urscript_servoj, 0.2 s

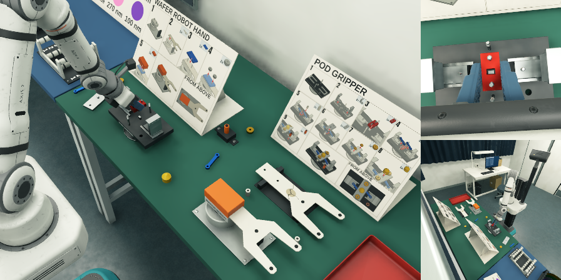R joints -29 31 130 57 -17 150, 519 189 120, 52 0 -86, 0 -100 -1, 23. Torso joints 605. Base. Camera 24 -737 1142, 42 49 -76, 75 -66 0
servoj([-0.5014, 0.5385, 2.2776, 0.9981, -0.2970, 2.6093])
rq_move(201)
set_torso([0.605])
set_base([0.000, 0.000, 0.0000])

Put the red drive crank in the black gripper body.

servoj([-0.5062, 0.5626, 2.2748, 0.9535, -0.3183, 2.6583])
rq_move(254)
set_base([0.000, 0.000, 0.0001])
